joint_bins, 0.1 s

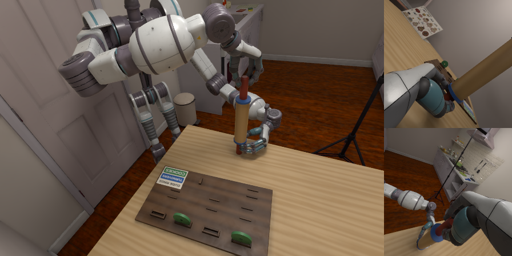R joints 100 21 -76 84 99 -68 -16, 704 127 402, -2 0 -100, 20 98 -1, 22, tips 22 37 152, 33 79 154, 9 80 154. L joints 35 19 -7 65 105 -76 -4, 701 137 69, -37 -92 -11, -93 37 0, 23, tips 22 -36 153, 30 -80 155, 6 -80 155. Torso joints 553. Base. Camera 1195 -381 773, -68 36 -64, 55 83 -11

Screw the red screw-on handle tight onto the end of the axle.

133 130 122 137 110 131 168 14 128 129 128 128 128 128 128 127 128 128 128 128 128 128 128 128 18 128 128 128 128 128 128 128 128 128 128 128 128 128
